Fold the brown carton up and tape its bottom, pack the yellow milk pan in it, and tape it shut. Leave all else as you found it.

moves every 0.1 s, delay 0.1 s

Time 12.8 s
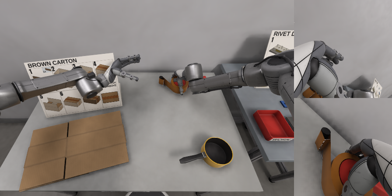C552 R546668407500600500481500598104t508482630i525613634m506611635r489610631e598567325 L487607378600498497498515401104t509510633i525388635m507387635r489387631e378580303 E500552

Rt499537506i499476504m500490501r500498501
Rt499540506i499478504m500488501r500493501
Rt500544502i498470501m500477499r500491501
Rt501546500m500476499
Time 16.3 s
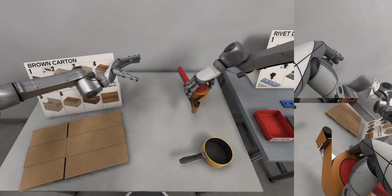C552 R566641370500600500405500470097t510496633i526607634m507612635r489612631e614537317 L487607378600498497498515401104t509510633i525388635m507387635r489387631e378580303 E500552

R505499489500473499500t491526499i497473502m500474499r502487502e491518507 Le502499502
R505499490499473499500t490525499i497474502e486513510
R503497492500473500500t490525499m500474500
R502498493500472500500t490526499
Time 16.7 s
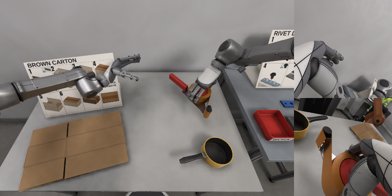C552 R568641366500600500423500436098t510496633i526608634m507612635r489612631e612542319 L487607378600498497498515401104t509510633i525388635m507387635r489387631e378580302 E500552

R502497495500472500500t490528499i497472503m500473500
R502498495499473499500t490530498i497470502m500472499e481508512
R501502496500474499500t490532498i497469502e483512511
R500508497500477500500t490532498m500471499e481512510
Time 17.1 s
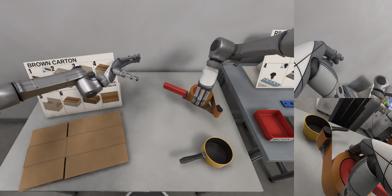C552 R569641364500600500454500411098t510496633i526608634m507613635r490612631e606544323 L487607378600498497498515401104t509510633i525388635m507387635r489387631e378580302 E500552

R500524498500485500500t490531498e481523510
R499541498t490531498
R500547498t490531498
R500541499t489531498
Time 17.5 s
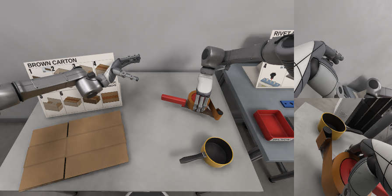C552 R570654364500600500471500404098t510496633i526608634m507613635r490613631e599552326 L487607378600498497498515401104t509510633i525388635m507387635r489387631e378580302 E500552

R500531498t489531498
R500523497t490526500i497473503m500476501r502489502
R500512498t496511501i498489502m500490501r501495501
Rt500501500i500500501m501500500r500500501
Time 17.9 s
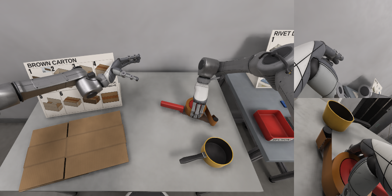C552 R570667364500600500471500404099t510496633i527608634m507613635r490613631e595565326 L487607378600498497498515401104t509510633i525388635m507387635r489387631e378580302 E500552

R500501498t500501500i499500500m501500500r500500501
Rt500501500i499499500m501500500
R500500498500499499500t500499500i499498500r500499500
Rt500498500i499500501m500501499r500501499
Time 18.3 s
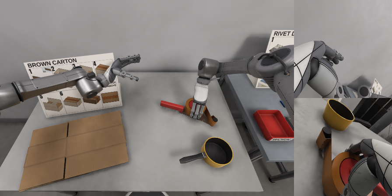C552 R570668364499600500471500404104t509494633i527612633m507615635r490616631e595566326 L487607378600498497498515401104t509510633i525388635m507387635r489387631e378580303 E500552

Rt499495499i499500502m500505496r500505497
Rt499492498i498507499m499509493r500506496
R500500499t499489495i498508497m499511493r499509494
Rt499487493i497511494m499510493r499509494
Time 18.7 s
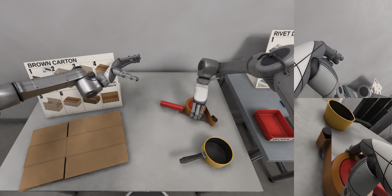C552 R570668364500600500472500404104t508485631i526619632m507622629r489621627e594566326 L487607378600498497498515401104t509510633i525388635m507387635r489387631e378580303 E500552

Rt499490494i498513491m500510493r500509493
Rt499491496i500511491m500510492r500508493
Rt499492497i501504495r500508493
Rm500503497r500505496
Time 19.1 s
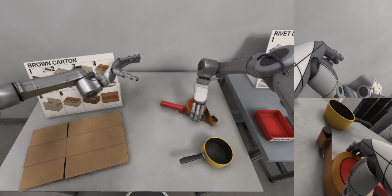C552 R570668364500600500472500404104t507475626i524632623m507635620r489632618e594566326 L487607378600498497498515401104t509510633i525388635m507387635r489387631e378580302 E500552

Rm500499500r500501499
Ri500499500m500498502r500498502
Rm500497503
Rm500497503r500497503
Rm500497502
